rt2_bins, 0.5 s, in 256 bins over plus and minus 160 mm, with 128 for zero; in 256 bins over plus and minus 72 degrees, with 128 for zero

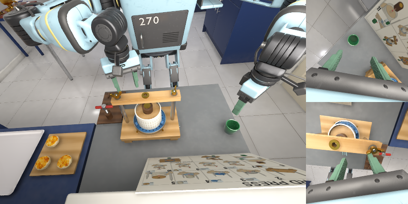R 455 -157 988, 0 -1 -100, 30 -95 1, 57. L 549 248 932, 0 0 -100, 53 -85 0, 78. Base. Camera 829 -61 1340, -63 -2 -77, 7 99 -8

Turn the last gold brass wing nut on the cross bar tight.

0 154 120 128 128 128 128 124 128 128 128 128 128 128 75 128 128 128
